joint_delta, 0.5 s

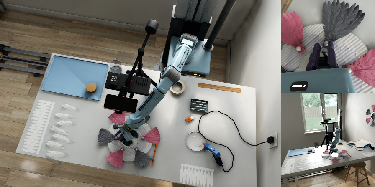R joints 13 65 -21 57 -27 21 -131, 786 -362 40, 50 -58 -65, -76 -65 -1, 20. Torso joints 383. Base. Camera 1151 -206 1617, -40 -3 -92, -18 98 4

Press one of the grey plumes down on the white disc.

R504527498466497509502496
